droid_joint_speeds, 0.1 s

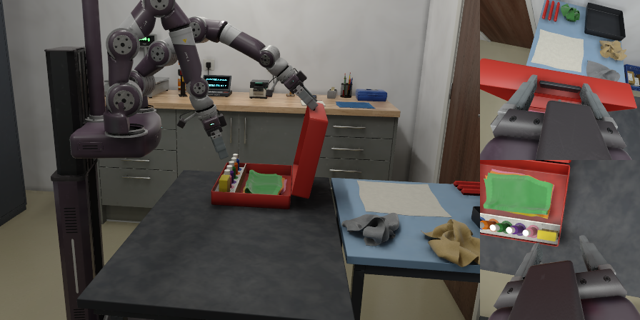R joints -6 2 27 135 -5 -4 5, 358 -159 196, 34 4 -94, 10 -100 -1, 76. L joints -22 43 3 69 -19 21 24, 687 -39 334, 70 -16 -70, -23 -97 0, 87. Torso joints 752. Base. Camera 265 -1611 586, 10 96 -28, 99 -10 1

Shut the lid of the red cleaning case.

[0.64, -0.52, 0.01, 0.00, -0.86, 0.53, 0.87, 0.11, 0.00, -0.03, -0.08, -0.05, 0.13, 0.15, -0.14, 0.15, -0.059, 0.000, 0.000, 0.00]
